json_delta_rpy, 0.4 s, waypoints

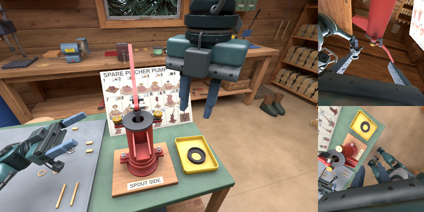R 327 -132 349, 0 -1 -100, -67 -74 1, 36. L 458 149 226, 0 -91 41, 100 0 0, 104. Base. Head -11 34. Camera 116 -17 509, 81 -16 -57, -20 -98 0

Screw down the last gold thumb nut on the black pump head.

{"done": true}
